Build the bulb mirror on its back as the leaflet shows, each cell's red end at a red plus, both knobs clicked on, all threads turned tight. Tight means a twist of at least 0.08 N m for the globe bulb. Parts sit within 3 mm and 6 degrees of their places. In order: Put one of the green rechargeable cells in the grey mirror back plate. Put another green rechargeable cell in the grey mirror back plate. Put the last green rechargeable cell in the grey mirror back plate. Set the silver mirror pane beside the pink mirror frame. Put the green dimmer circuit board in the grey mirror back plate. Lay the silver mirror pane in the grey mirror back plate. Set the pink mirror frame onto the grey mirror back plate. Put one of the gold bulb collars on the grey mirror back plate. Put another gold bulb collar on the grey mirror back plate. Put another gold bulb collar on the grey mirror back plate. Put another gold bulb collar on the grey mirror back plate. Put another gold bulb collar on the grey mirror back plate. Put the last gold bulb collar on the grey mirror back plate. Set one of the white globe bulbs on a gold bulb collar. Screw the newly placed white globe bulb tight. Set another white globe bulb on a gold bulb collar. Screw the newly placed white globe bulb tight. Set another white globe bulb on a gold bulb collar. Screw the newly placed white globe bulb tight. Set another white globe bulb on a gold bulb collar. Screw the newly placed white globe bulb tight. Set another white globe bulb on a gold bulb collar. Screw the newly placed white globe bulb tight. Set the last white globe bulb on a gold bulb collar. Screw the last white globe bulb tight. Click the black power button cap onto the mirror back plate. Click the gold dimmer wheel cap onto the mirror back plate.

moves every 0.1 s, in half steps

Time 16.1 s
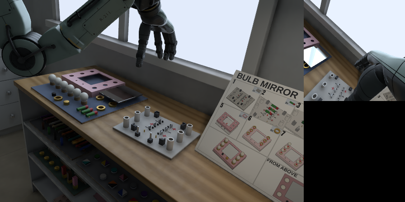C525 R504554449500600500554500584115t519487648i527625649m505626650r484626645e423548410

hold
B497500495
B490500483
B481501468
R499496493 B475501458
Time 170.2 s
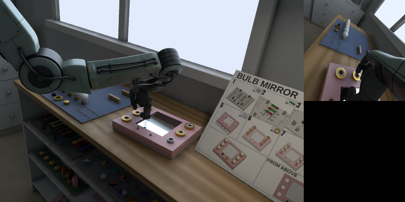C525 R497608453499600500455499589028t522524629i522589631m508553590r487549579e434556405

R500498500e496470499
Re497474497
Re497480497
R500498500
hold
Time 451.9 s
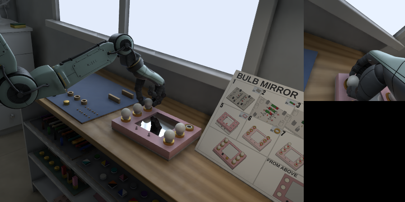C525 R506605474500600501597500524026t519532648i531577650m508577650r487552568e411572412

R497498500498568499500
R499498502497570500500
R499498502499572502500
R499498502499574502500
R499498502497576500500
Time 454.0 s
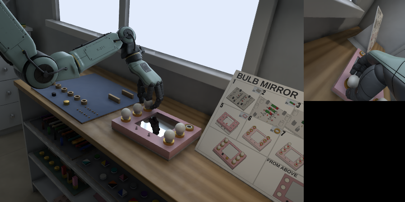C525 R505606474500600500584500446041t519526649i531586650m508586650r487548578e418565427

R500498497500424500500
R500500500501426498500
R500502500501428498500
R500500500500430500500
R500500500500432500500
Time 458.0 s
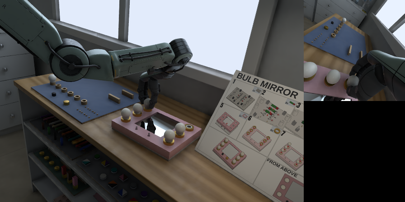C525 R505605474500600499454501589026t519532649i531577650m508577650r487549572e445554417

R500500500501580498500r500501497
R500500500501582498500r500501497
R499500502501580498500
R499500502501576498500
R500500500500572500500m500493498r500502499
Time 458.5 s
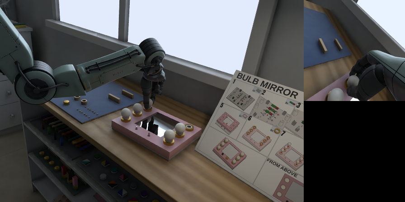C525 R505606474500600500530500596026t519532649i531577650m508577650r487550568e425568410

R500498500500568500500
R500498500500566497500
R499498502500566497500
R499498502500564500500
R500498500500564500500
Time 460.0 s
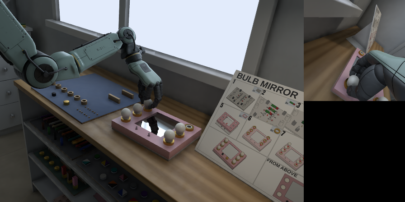C525 R505606474501600500573500431026t519533649i531577650m508578650r487552568e421563430

R498500499500526500500t500499500i499500500m500499500
Ri500501500m500501500
hold
Rt500499500i500501500m500501500
Ri500501500m500502500
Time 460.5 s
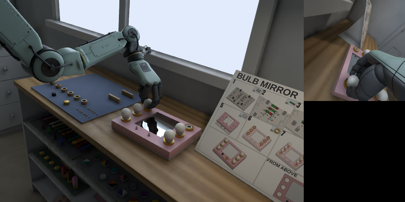C525 R505606474501600500564499423030t519530649i531579650m508579650r487552568e423561433

Rt500496500i500505500m500504500
Rt500499500i500502500m500501500
Rt500497500i500504500m500504500r500499502
Ri500503500m500504500r500497507
Rr500497508
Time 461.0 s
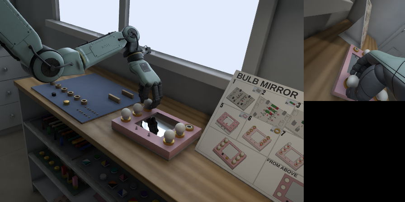C525 R505606474501600500564500424038t519527649i531584650m508584650r487551570e423561433

Rr500498508
Rr500499505
R500500500500494500500r500500503
R502500501500464500500r500500502
R500500500500434500500
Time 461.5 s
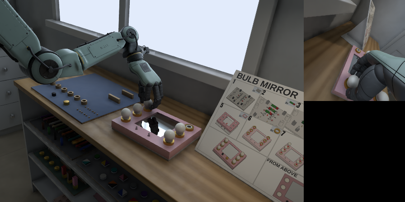C525 R506606474500600500573500432040t519527649i531585650m508586650r487549579e421563430

R498498499500424500500
R498498499500424500500
R500500500500424500500
R500502500501428498500
R500500500501430498500
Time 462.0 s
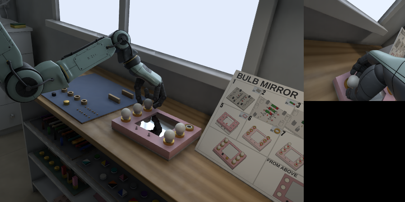C525 R505606474500600499600500497040t519527649i531585650m508586651r487549580e412571416

R500498500502432501500
R501500498502434501500
R501500498501434498500
R500500500503436500500
R500500500502436501500
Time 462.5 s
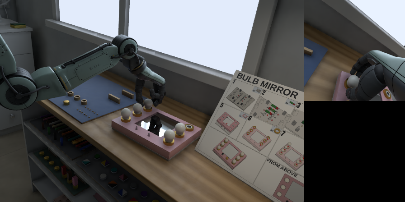C525 R505606474501600499582500558040t519527649i531585650m508586651r487549580e413572409

R500500500502434501500
R500500500502434501500
R503498500502432501500
R500498500502428501500
R500498500500426500500
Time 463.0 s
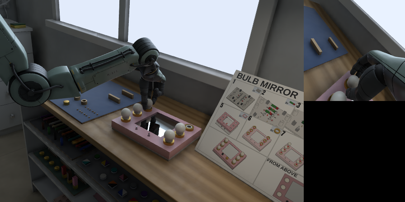C525 R505606474501600500529500596040t519527649i531585650m508586651r487549580e424568410

R501500498499424502500
R502500501500420503500
R502498501500418503500
R501496498499418502500
R500496500499422502500
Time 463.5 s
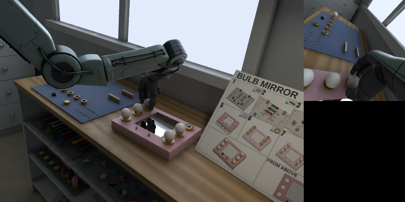C525 R505606474501600500455501589040t519527649i531585650m508586651r487549580e444554416

R500498500500428503500
R500498500499432502500
R499496502499454502500
R499496502500482500500
hold
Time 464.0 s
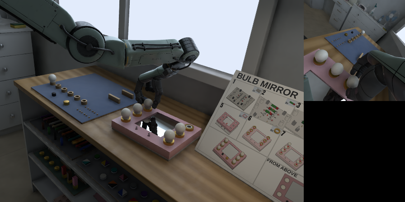C525 R505606474501600500418500557040t519527649i531585650m508586651r487549580e456540425

Rt500502500i500499500m500498500
Rt500505500i500495500m500494500
Rt500506500i500494500
Rt500506500i500494500m500494499
Rt500500499i500494500m500494500
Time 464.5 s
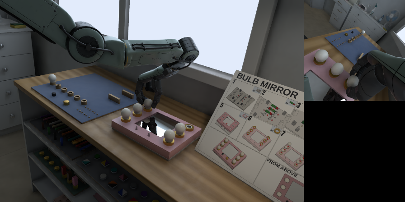C525 R505606474501600500418501557030t519531649i531580650m508580650r487549580e456540425

Ri500494500m500494500
Rt500502500i500499500m500499500
Rt501509499i499498499m500499498r500500499
Rt501515497i499496498m500497497r500500496
Rt501517496i499494498m500494497
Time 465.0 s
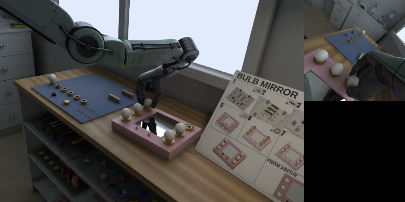C525 R505606474501600500418501557027t519531649i531577650m508577650r487549578e456541425

Ri499493498r500500496
R499498502500520500500m500493498r500500497
R500498500500550500500r500500497
R500498500500564500500r500500497
R500500500500570500500r500501497
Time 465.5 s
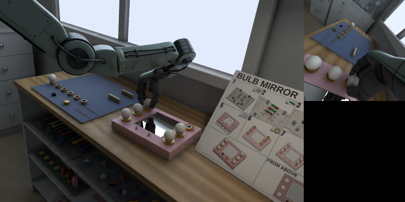C525 R505606474500600499440501580026t519532649i531577650m508577650r487549573e449549419

R500500500501576498500
R500498500501578498500r500501497
R500498500501578498500
R499498502501578498500
R499498502501576498500r500502498
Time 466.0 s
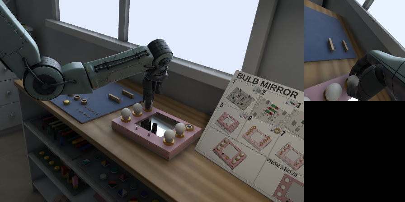C525 R505606474500600499510501599026t519532649i531577650m508577650r487550569e429565411

R500498500501572498500
R499498502500568500500
R499498502500566500500
R499498502501566498500
R499498502500566497500
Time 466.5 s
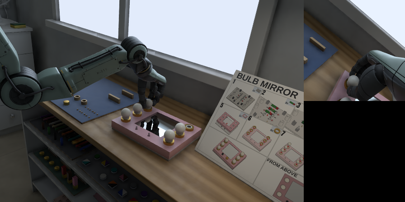C525 R505606474500600501570500571026t518532649i531577650m508577650r487552567e415572409

R500498500498564499500
R500498500498562499500t504515496
R500498500498564499500
R500498500500566500500
R500498500500566500500
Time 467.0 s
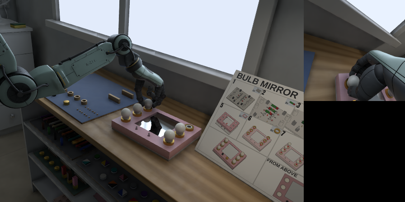C525 R505606474501600501599499517025t516533648i531576650m508578650r487552567e411572413

R500496500499568502500t507514497m499492497
R499496502499572502500
R499496502498576499500t511514497i498493498
R500496503498562499500
R500496503499532502500t512514497
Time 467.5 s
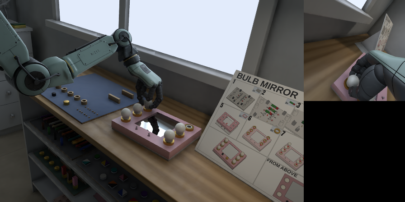C525 R505606473501600500589499454024t514533648i531577650m508576650r487552567e416567424

hold
hold
Rt508512498i499494498m500495498
Rt503504499i499498499m500498499
Rt499500500i500501500m500501500
R500496503500500500500t500499500
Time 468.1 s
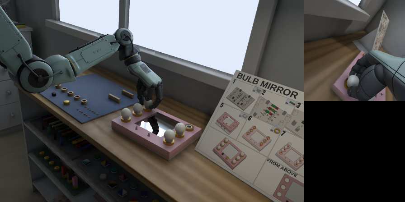C525 R505606474501600500587499450027t517532648i531578650m508578650r487552567e417566425

Ri500501500
Rt500499500m500501500
Rt500498500i500502500m500502500
Rt501494500i500507500m500507500r500499503
R498500499t502494500m500508499r500498506
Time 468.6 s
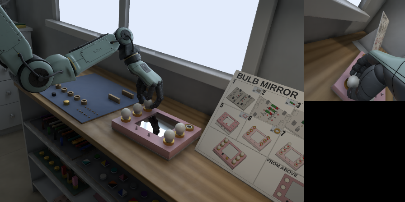C525 R505606474501600500587499450037t517527649i531583650m508583650r487551569e417566426

Rt503497500m500505500r500499507
Rt502500500i499501500m500501500r500499507
Rr500499506
R500498500t501501500r500498505
R500484500
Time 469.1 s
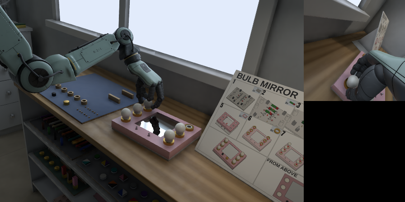C525 R505605474501600500587499450041t519526649i530586650m508586650r487548579e417566425

R499466502t500499500i500501500m500501500
R482456509500494500500t500496500i500504500m500504500
R461456520500486500500
R436466531499480502500
R420478541499474502500t500499500
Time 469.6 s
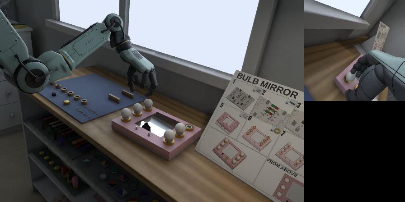C525 R495594479501600500592499461048t519523649i530590650m508590650r487548579e414567426

R411486546500472500500
R408490547500472500500
R405494547499470502500
R405496547500470503500
R407498548500470503500
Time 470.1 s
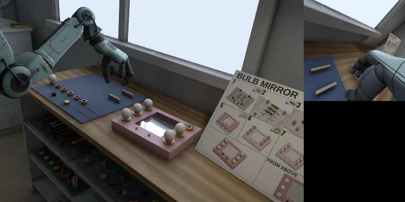C525 R469592492501600500599499489048t519522649i530590650m508590650r487548580e401571423

R407500548500470503500
R407500548500472503500
R407502548499472502500
R407504548500470500500
R407504548502470501500
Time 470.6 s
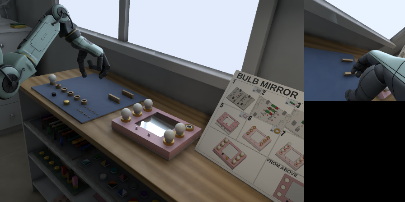C525 R443592506502600500599498517048t519522649i530590650m508590650r487548580e393573422

R408506547500470503500
R408508547500472503500
R407510548500472503500
R407510548500470503500
R407512548502470501500
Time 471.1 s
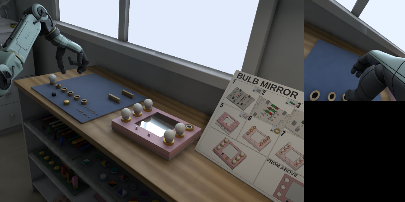C525 R416595519501600499590499544048t519522649i530590650m508590650r487548580e386573424

R408514547502470501500
R412516545500472503500
R418518544500474503500
R431518537502478501500
R445516530502482501500
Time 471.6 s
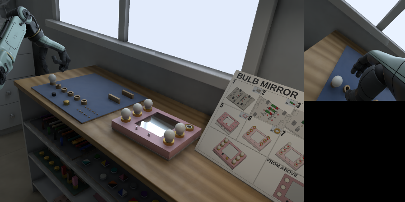C525 R394599531501600499576499564048t519522649i530590650m508590650r487548580e381572427

R468510518502490501500
R491502505502496501500
R500500500
hold
hold
hold
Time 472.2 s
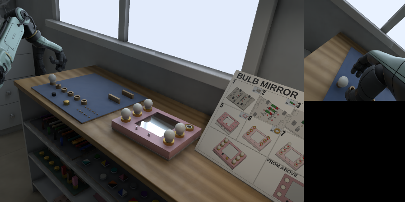C525 R391600532501600500574500567048t519522649i530590650m508590650r487548580e380571428

R496514512
R492530522
R492542519
R496546512
R497538503
